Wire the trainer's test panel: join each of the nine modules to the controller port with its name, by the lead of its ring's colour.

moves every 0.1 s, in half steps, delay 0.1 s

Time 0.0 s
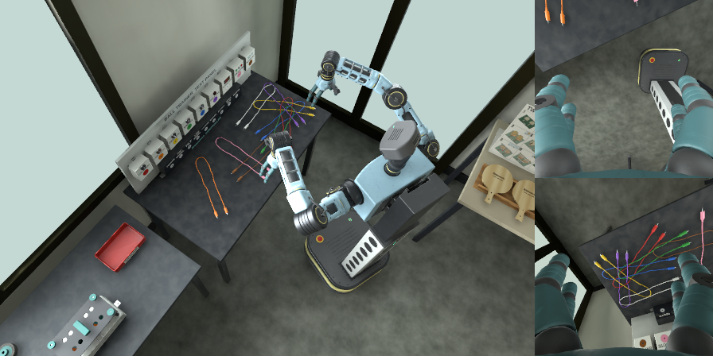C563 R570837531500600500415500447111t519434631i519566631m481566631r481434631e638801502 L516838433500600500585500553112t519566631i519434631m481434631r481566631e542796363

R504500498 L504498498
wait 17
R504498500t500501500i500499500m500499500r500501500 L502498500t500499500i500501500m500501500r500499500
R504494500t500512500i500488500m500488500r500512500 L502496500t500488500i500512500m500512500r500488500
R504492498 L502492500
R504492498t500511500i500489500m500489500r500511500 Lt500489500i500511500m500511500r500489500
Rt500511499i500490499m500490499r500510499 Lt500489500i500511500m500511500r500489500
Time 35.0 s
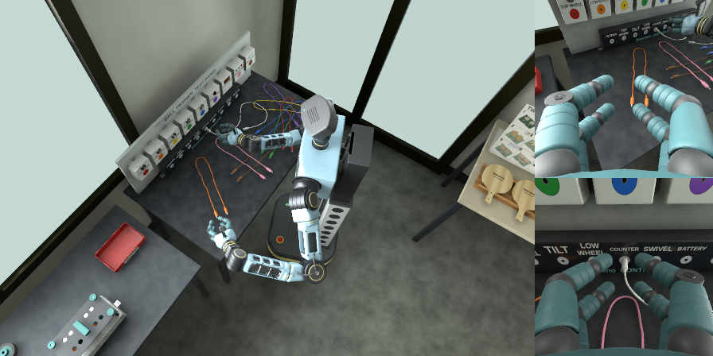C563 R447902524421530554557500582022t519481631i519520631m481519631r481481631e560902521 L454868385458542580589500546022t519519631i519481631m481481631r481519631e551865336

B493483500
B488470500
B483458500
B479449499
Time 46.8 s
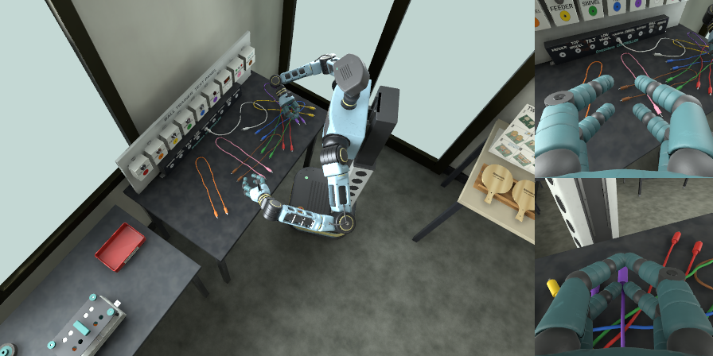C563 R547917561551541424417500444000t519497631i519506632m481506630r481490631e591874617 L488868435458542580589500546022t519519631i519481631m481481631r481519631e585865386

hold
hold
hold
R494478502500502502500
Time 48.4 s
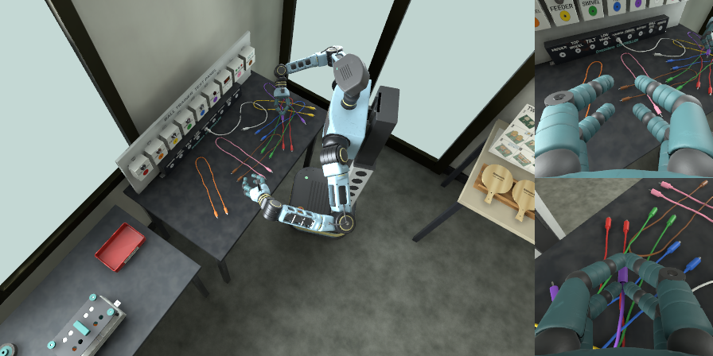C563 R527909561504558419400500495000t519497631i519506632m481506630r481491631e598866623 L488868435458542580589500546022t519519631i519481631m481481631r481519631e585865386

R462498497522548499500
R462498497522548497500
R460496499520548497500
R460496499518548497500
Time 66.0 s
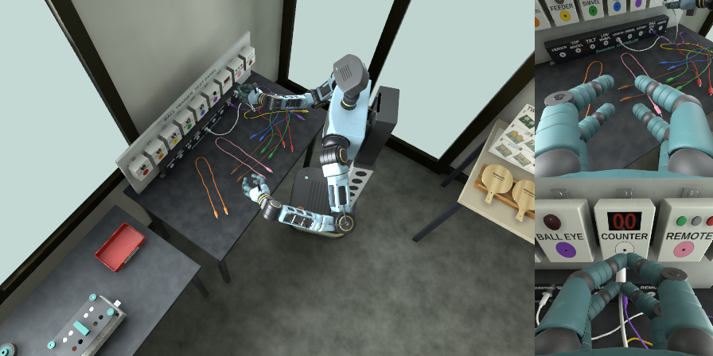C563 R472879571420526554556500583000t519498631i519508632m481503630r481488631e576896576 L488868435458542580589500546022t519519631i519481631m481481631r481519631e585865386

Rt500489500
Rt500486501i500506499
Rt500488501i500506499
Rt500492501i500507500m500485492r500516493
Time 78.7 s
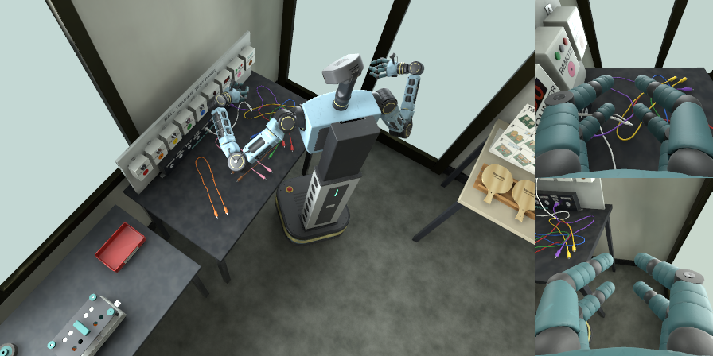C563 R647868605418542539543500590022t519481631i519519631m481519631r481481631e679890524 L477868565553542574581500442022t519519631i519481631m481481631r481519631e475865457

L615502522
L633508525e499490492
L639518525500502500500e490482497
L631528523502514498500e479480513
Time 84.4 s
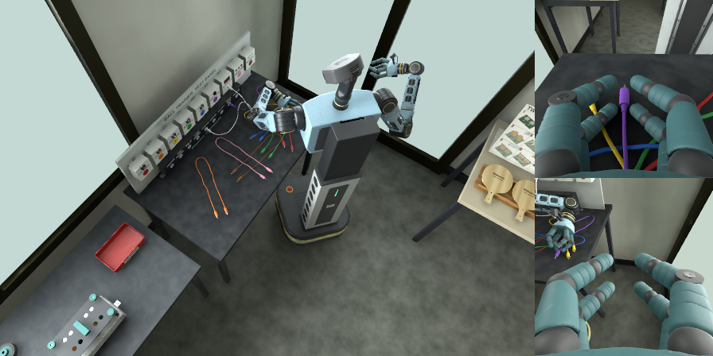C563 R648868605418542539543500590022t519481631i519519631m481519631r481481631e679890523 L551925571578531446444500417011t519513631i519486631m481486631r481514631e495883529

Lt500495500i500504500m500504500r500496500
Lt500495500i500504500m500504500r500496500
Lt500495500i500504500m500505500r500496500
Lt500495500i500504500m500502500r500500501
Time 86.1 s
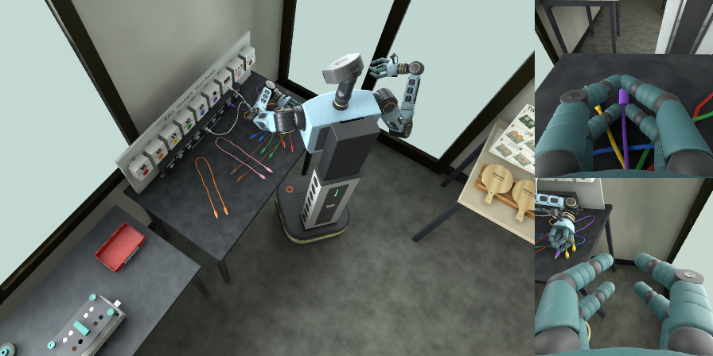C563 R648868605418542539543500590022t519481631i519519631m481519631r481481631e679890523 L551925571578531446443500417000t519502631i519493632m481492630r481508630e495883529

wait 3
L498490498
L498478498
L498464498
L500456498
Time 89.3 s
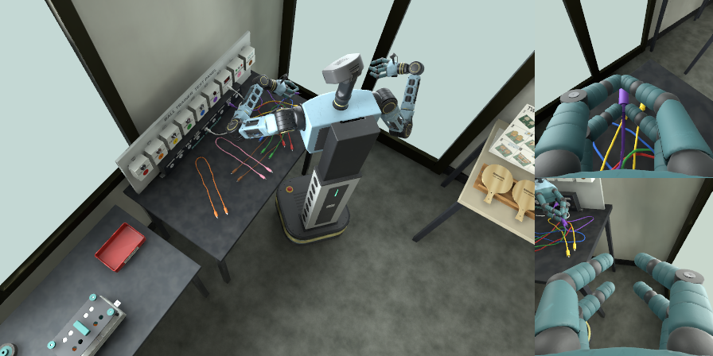C563 R648868605418542539543500590022t519481631i519519631m481519631r481481631e679890523 L544896588584551521525499403000t519502631i519493632m481492630r481508630e471874506

L488474525498448504500
L486474525498446504500
L486474525500446502500
L486474525502446498500
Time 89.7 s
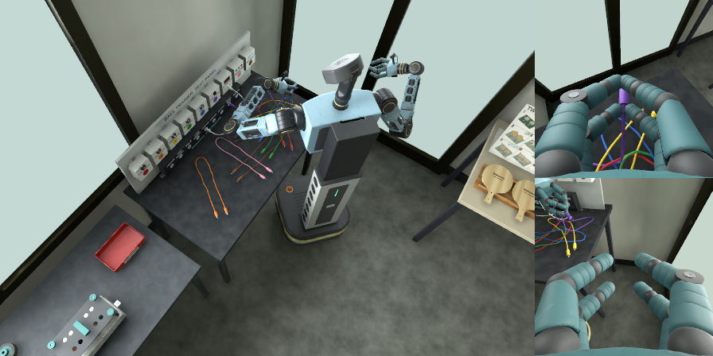C563 R648868605418542539543500590022t519481631i519519631m481519631r481481631e679890523 L542892593573554542551499414000t519502631i519493632m481492630r481508630e468870502

L486474525504448496500
L486474525504448494500
L486474525507448492500
L486474523509448493500
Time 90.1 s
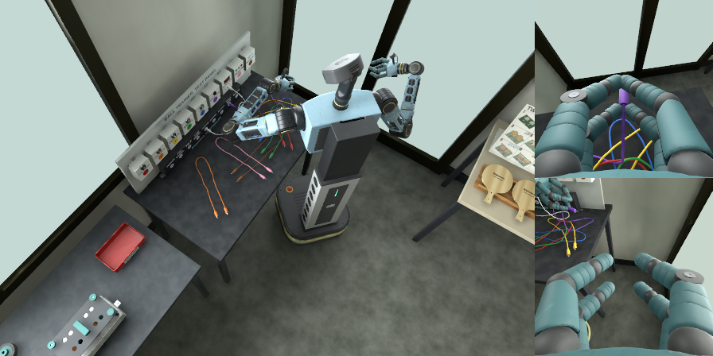C563 R648868605418542539543500590022t519481631i519519631m481519631r481481631e679890523 L540889598559552562572500431000t519502631i519493632m481492630r481508630e467869500

L486474523511448493500
L486474523515448493500
L484474525515448493500e548564497
L484474525517446493500e558568500
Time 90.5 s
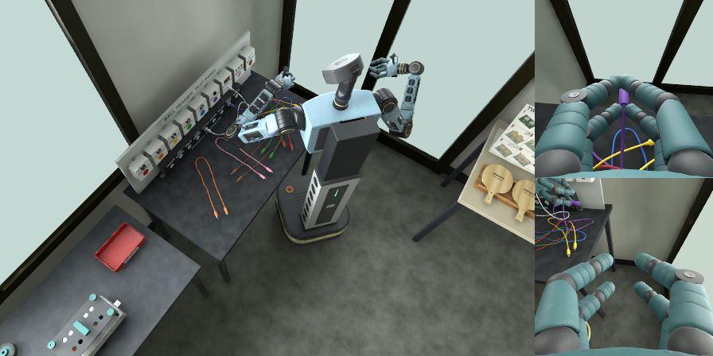C563 R648868605418542539543500590022t519481631i519519631m481519631r481481631e679890523 L537885602542547578588500453000t519502631i519493632m481492630r481508630e470874498

L484472525517446493500e568572505
L484472525519446493500
L484472527518448495500
L484472529518448497500
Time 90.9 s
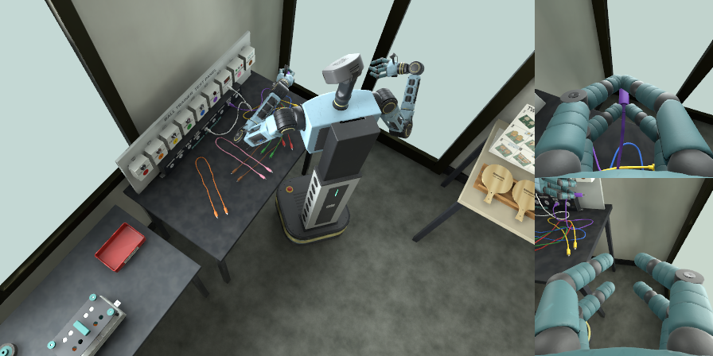C563 R648868605418542539543500590022t519481631i519519631m481519631r481481631e679890523 L535880606520538590598499478000t519502631i519493632m481492630r481508630e479884499

L484470531516448499500
L484470535514448501500
L483466537514450501500e587532554
L483466539510456503500e572520561
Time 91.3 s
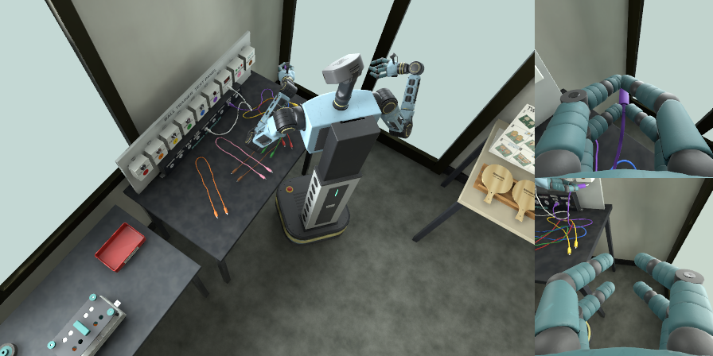C563 R648868605418542539543500590022t519481631i519519631m481519631r481481631e679890523 L531876612496530595600499505000t519502631i519493632m481492630r481508630e493894503

L483466537508464503500
L488474525
L493484514502488500500
hold
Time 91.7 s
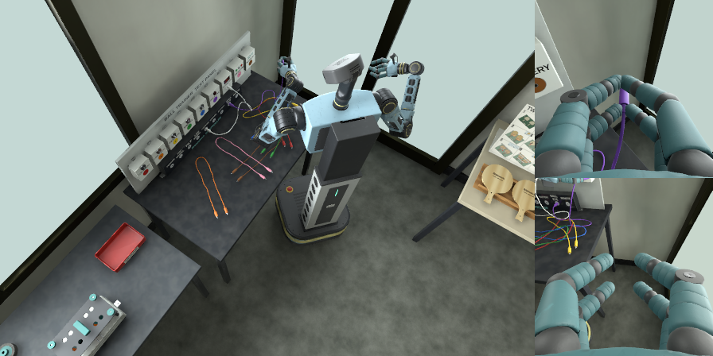C563 R648868605418542539543500590022t519481631i519519631m481519631r481481631e679890524 L529871618478526594597500523000t519502631i519493632m481492630r481508630e503896511

hold
hold
hold
hold
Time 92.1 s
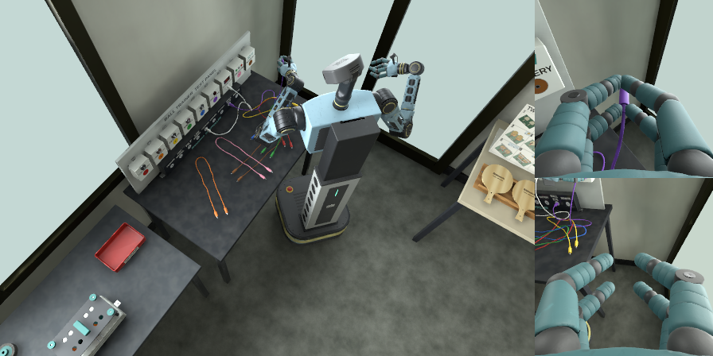C563 R648868605418542539543500590022t519481631i519519631m481519631r481481631e679890524 L529871618477526594597499524000t519502631i519493632m481492630r481508630e504896513

B500500503
B499500512
B497499525
B496498538
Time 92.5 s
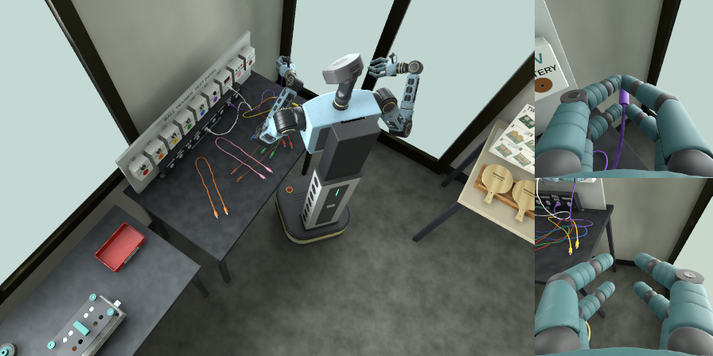C563 R645868606417542537541500591022t519481631i519519631m481519631r481481631e678890525 L526871617475526593597500526000t519502631i519493632m481492630r481508630e504896512

B495498549
B495497559
B494497567
B493497573
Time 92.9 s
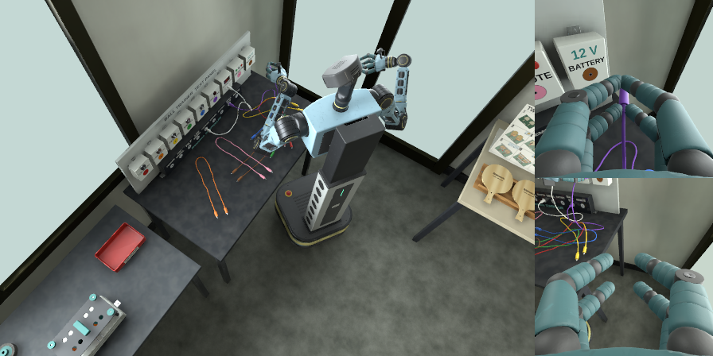C563 R629868612413542524527500596022t519481631i519519631m481519631r481481631e674890535 L509871604461526588592499540000t519502631i519493632m481492630r481508630e503896499

B492497577
B492496580
B493496580
B493496577
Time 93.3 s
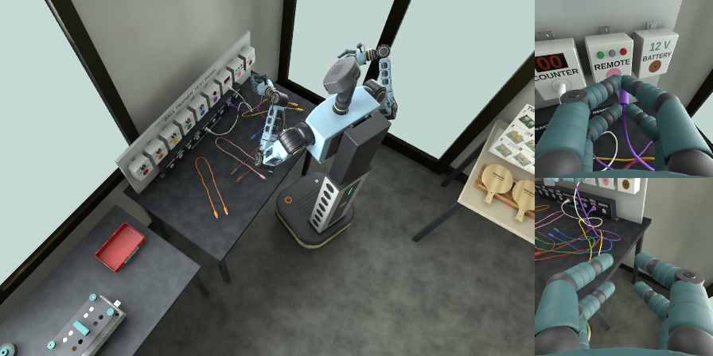C563 R603868615409542504505500600022t519481631i519519631m481519631r481481631e665890551 L488871581442526577580499560000t519502631i519493632m481492630r481508630e505896477

B493497573
B494497567
B495498559
B495498548
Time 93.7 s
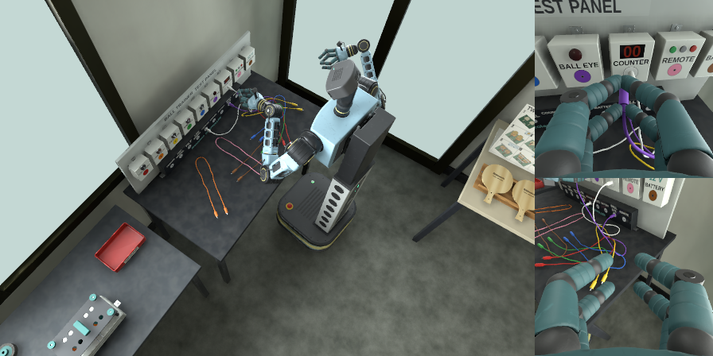C563 R578868614411542485484500599022t519481631i519519631m481519631r481481631e652890564 L473871557428526564566499575000t519502631i519493632m481492630r481508630e512896458

B496499537
B498499525
B499499513
hold
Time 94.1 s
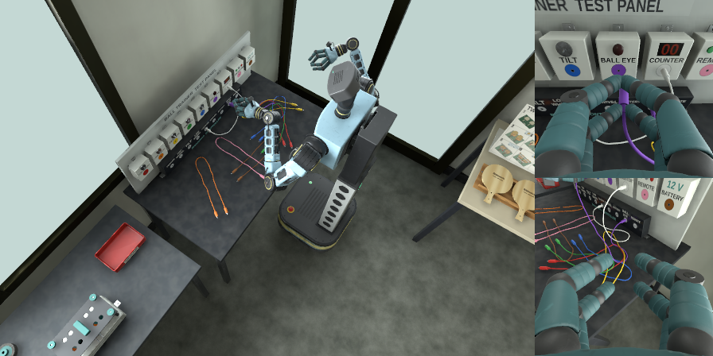C563 R567868611412542477474500597022t519481631i519519631m481519631r481481631e644890569 L468871544422526557558499581000t519502631i519493632m481492630r481508630e517896448

hold
hold
hold
hold
hold
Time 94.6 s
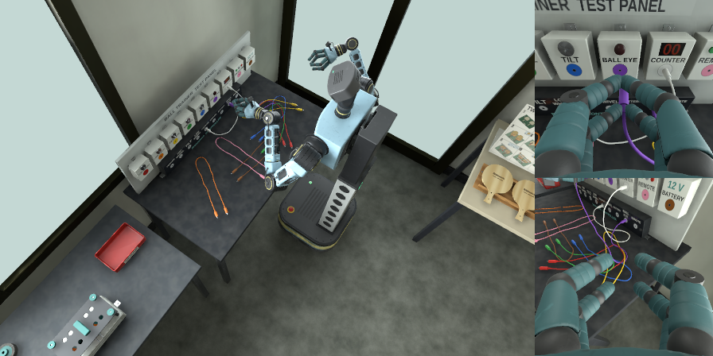C563 R567868611412542477474500597022t519481631i519519631m481519631r481481631e644890570 L468871544422526556558499581000t519502631i519493632m481492630r481508630e518896448

hold
L488508503
L475518510
L459528517500498500500
L450534523
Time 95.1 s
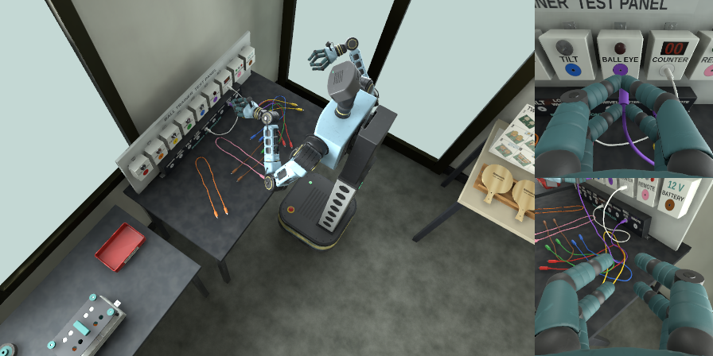C563 R567868611412542477474500597022t519481631i519519631m481519631r481481631e644890570 L466872545422526556558500581000t519502631i519493632m481492630r481508630e518896448

L448536525500496500500
L454532523e489494515
L469524514e489494511
L481512507
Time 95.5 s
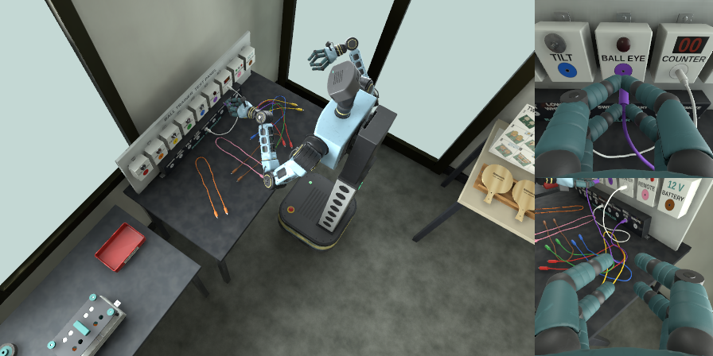C563 R567868611412542477474500597022t519481631i519519631m481519631r481481631e644890570 L458878549421526555557500582000t519502631i519493632m481492630r481508630e517895450

hold
hold
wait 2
Lt500481488i500529481
Lt500508498i500494499m500520489r500480489
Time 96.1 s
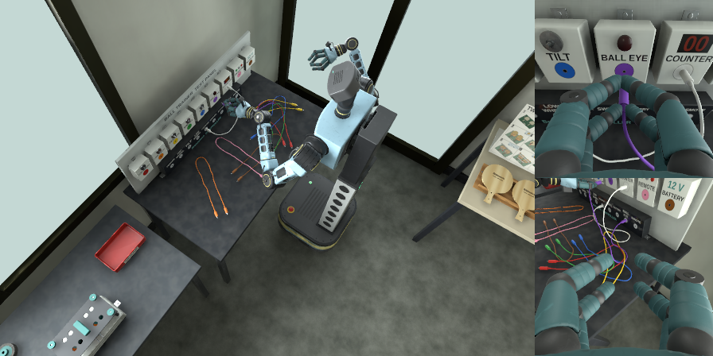C563 R567868611412542477474500597022t519481631i519519631m481519631r481481631e644890570 L457879550420526555557500582000t519502631i519493632m481492630r481508630e516895451

hold
Lt500509499
Lt500513501i500494499
Lt500513501i500493499
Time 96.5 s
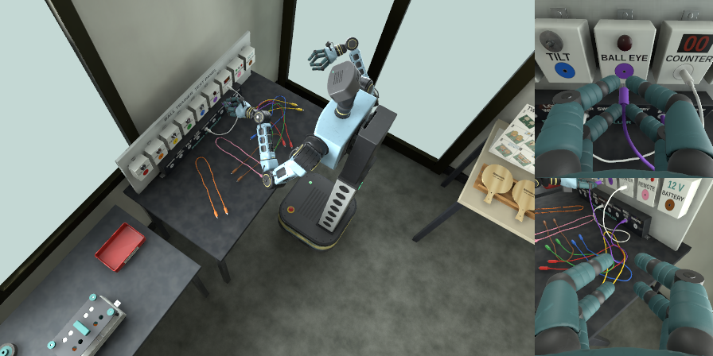C563 R567868611412542477474500597022t519481631i519519631m481519631r481481631e644890570 L457879550420526555557500582007t519511630i519488631m481492630r481508630e516895451

Lt500510501i500493500m500514493r500486493
hold
hold
hold
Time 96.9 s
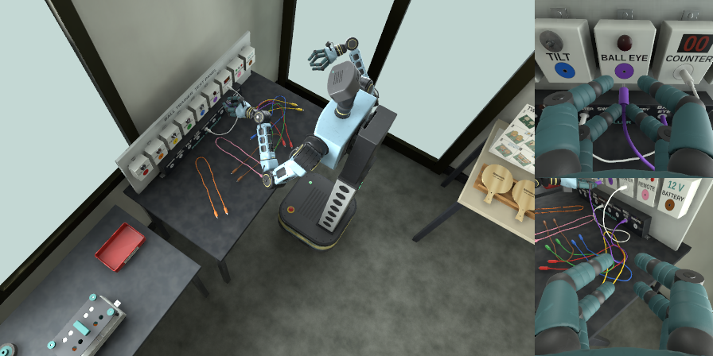C563 R567868611412542477474500597022t519481631i519519631m481519631r481481631e644890570 L457879550420526555557500582026t519522631i519481631m481491630r481509630e516895451

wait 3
L500498496
hold
hold
L490500503
L479502513498500500500
L471504518498500498500
L466504522498502498500
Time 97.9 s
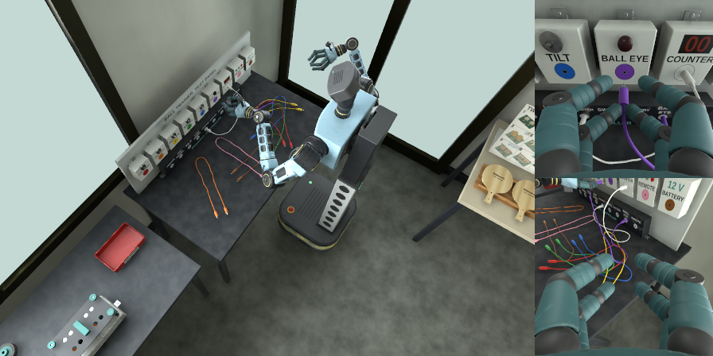C563 R567868611412542477474500597022t519481631i519519631m481519631r481481631e644890570 L456879550420526554556500583026t519522631i519480631m481491630r481509630e515895452

L471502518
L477500514
L483500509
L488498505
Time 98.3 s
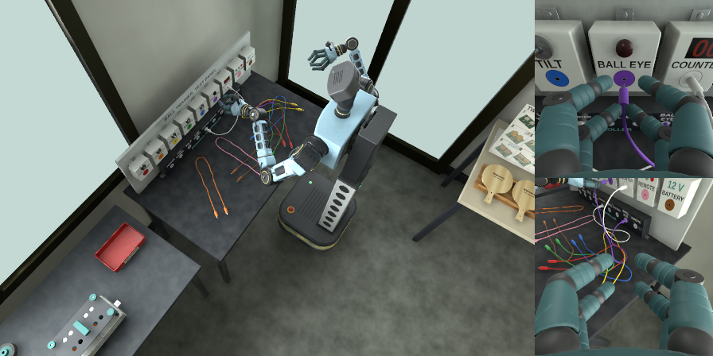C563 R567868611412542477474500597022t519481631i519519631m481519631r481481631e644890570 L451880554421528555557500582026t519522631i519480631m481491630r481509630e513893455

L490498505
L490498503
L492500503
L492500503
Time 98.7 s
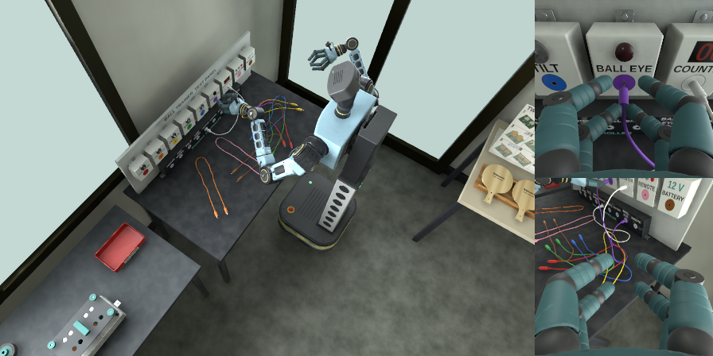C563 R567868611412542477474500597022t519481631i519519631m481519631r481481631e644890570 L449879555421528555557500582026t519522631i519480631m481491630r481509630e512892456

L494500502
hold
hold
hold
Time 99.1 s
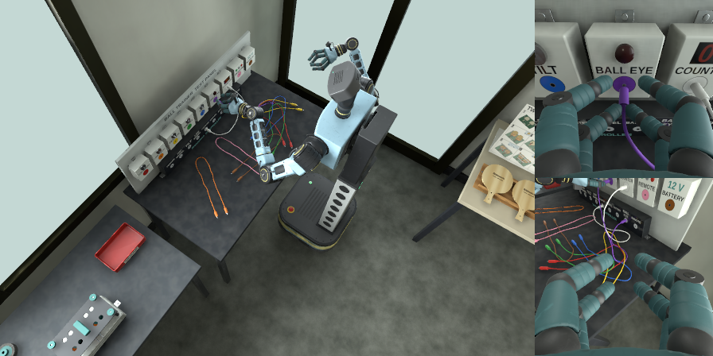C563 R567868611412542477474500597022t519481631i519519631m481519631r481481631e644890570 L448880556421528555557500582026t519522631i519480631m481491630r481509630e512892457

L494500504
L489500507
L485500509e489490509
L483500509
L481500511
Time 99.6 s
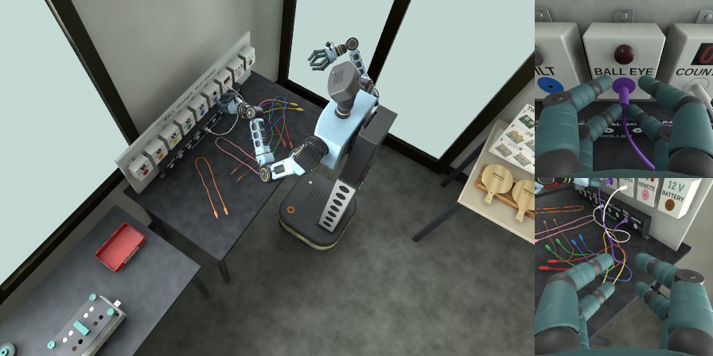C563 R567868611412542477474500597022t519481631i519519631m481519631r481481631e644890570 L447880556421528555557500582026t519522631i519480631m481491630r481509630e512892458

L477502512
L475504512
L477504512
L477504512
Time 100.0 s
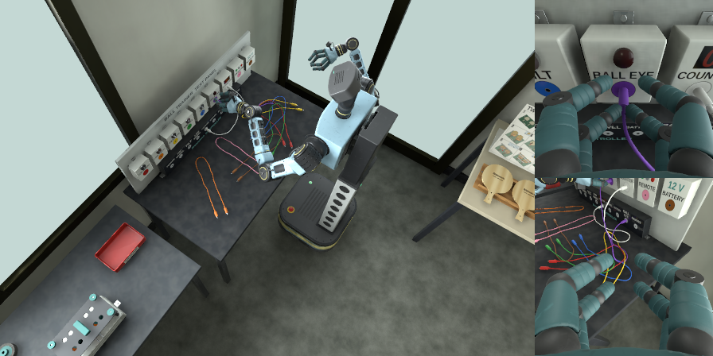C563 R568868611412542477474500597022t519481631i519519631m481519631r481481631e644890570 L446880557421528555557500582026t519522631i519480631m481491630r481509630e511890459

L479504511
L492502501i500497500m500509497r500491497
L502498494
L505498492
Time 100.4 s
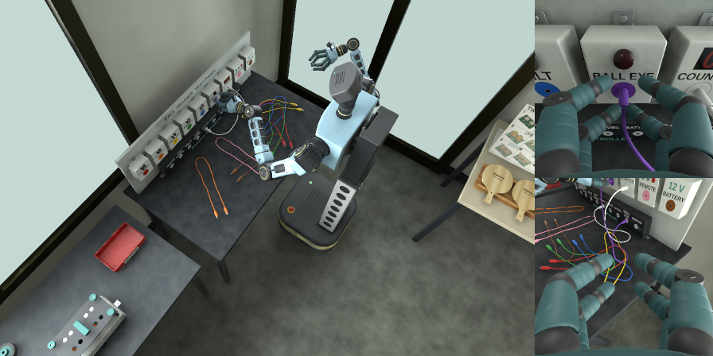C563 R568868610412542477474500597022t519481631i519519631m481519631r481481631e644890569 L446880557421529555557500582026t519522631i519480631m481491629r481509629e510890459

L505498492
hold
hold
hold
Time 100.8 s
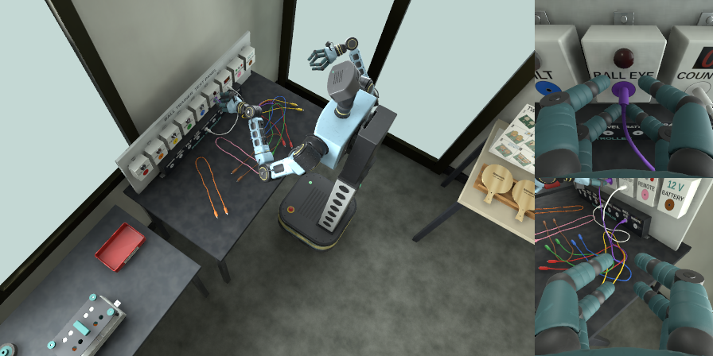C563 R567868611412542477474500597022t519481631i519519631m481519631r481481631e644890570 L446880557421528555557500582029t519522631i519478631m481491630r481509630e511891458

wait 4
L502498496
hold
hold
Lt500497500i500503500m500488501r500512501
Lm500486501r500514501
